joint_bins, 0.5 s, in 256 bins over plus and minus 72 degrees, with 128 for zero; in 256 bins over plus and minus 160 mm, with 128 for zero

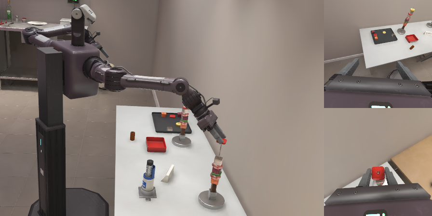R joints 65 113 -68 67 -47 -5 -73, 281 -898 325, 37 -63 -68, -86 -50 0, 39. L joints 72 115 -54 130 -50 38 -100, 397 308 374, 47 -57 -67, -78 -63 0, 110. Torso joints 756. Base. Camera -775 -1714 950, 61 70 -37, 78 -62 10

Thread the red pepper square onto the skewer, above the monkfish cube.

129 128 124 129 131 128 129 87 128 128 128 128 128 128 128 255 128 128 128 128
